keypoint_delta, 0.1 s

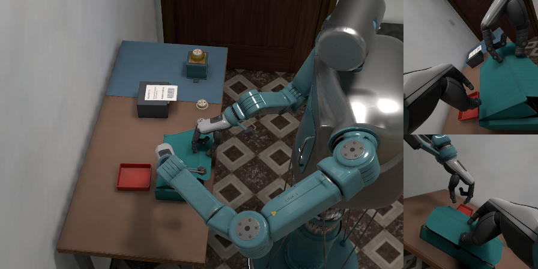R 0 1240 951, -26 91 -31, -96 -25 8, 14, tips 16 26 125, 15 68 126, 6 43 74. L -110 1240 891, -8 98 19, 33 20 -92, 14, tips 15 -26 125, 15 -67 125, 6 -44 74. Base. Camera 2213, 0 77 63, 100 0 0

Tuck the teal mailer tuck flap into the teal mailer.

R500500500495500500504502500t499501500i500500500m500500499 L488508533485501478492503490t500500500i500500500m500500500 B500500500
